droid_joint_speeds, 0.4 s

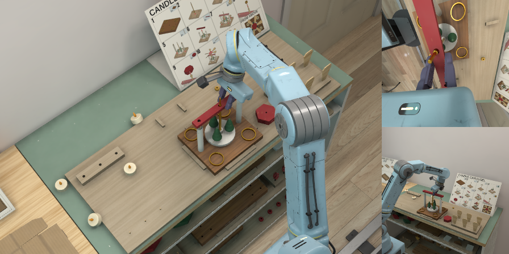R joints 32 24 12 89 -13 90 39, 528 -141 193, 0 34 -94, 100 -1 0, 21. Torso joints 452. Base. Camera -111 452 1400, 44 -32 -84, -65 -76 -5

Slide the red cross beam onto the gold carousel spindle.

[0.00, 0.01, -0.01, 0.04, 0.03, -0.06, 0.01, 1.00, 0.000, 0.000, 0.000, 0.000]
